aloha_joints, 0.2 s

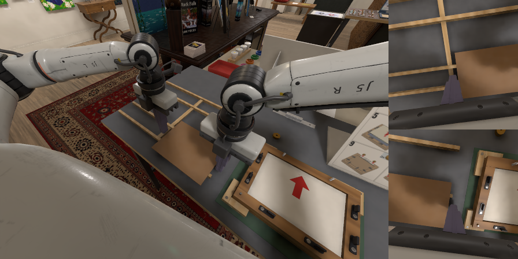R joints 116 1 -112 104 -67 65 104, 340 46 33, 0 0 -100, -20 -98 0, 0. L joints 83 64 -80 120 -91 95 44, 387 276 32, 0 0 -100, -20 -98 0, 0. Torso joints 306. Base. Camera 139 34 421, 58 28 -77, 44 -90 0
[1.443, 1.118, -1.388, 2.094, -1.582, 1.658, 0.770, 0.00, 2.024, 0.026, -1.951, 1.813, -1.177, 1.139, 1.816, 0.00, 0.306, 0.000, 0.000, 0.000]

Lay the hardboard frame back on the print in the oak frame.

[1.428, 1.113, -1.396, 2.099, -1.600, 1.643, 0.780, 0.00, 2.011, 0.012, -1.961, 1.801, -1.190, 1.126, 1.820, 0.00, 0.306, 0.000, 0.000, 0.000]
